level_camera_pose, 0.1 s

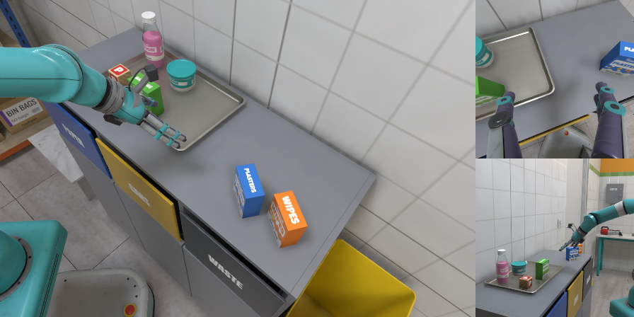R -118 462 439, 56 75 35, 54 -1 -84, 106, tips 0 -64 122, 10 62 123, -10 63 123. Camera 599, 6 80 60, 100 -8 0
R471615360556575535554499416106t500500500i500500500m500500500

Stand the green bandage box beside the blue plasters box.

R460614369550576542564500423106i500501500
